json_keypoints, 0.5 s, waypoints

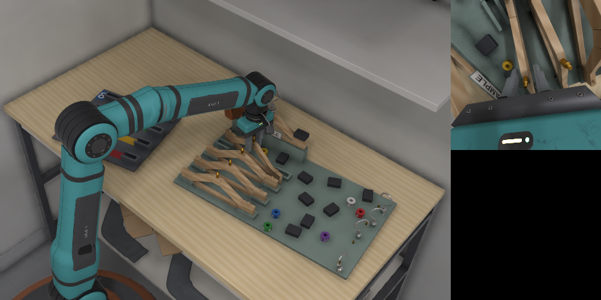R 656 -274 81, 0 0 -100, -92 40 0, 30. Camera -612 -798 1376, 65 32 -69, 46 -89 3
{"arm": {"points": [655.8, -273.9, 200.8, 679.2, -283.9, 80.9, 633.4, -263.9, 80.7]}}

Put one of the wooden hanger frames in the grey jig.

{"arm": {"points": [656.0, -273.6, 211.9, 665.7, -277.6, 92.0, 647.4, -269.6, 91.9]}}
